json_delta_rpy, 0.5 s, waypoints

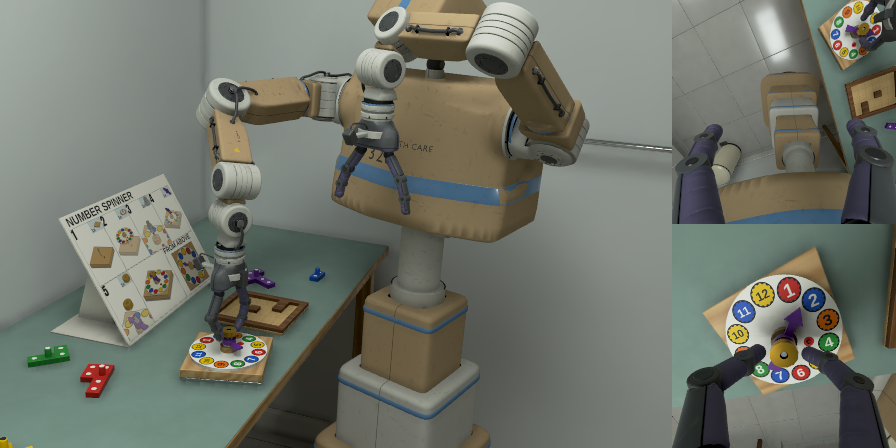R 424 -183 78, 0 -1 -100, -99 -10 0, 37, tips 0 -27 146, 0 26 146. L 281 42 372, 0 0 -100, 0 -100 0, 126, tips 0 75 146, 0 -74 147. Base. Camera 1320 746 723, -76 -57 -31, -61 79 5

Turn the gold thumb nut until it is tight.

{"right": {"position": {"x": 0.1, "y": 0.0, "z": 0.1}, "rotation": {"roll": 0.1, "pitch": 0.4, "yaw": 62.9}, "grip": 0.30, "thumb": {"thumb_x": 0.0, "thumb_y": 0.2, "thumb_z": -0.1}, "index": {"index_x": 0.0, "index_y": 0.8, "index_z": -0.1}}, "left": {"position": {"x": 0.4, "y": -0.1, "z": 0.6}}, "base": {"forward": -0.9, "left": -0.5, "turn_left": -0.1}}
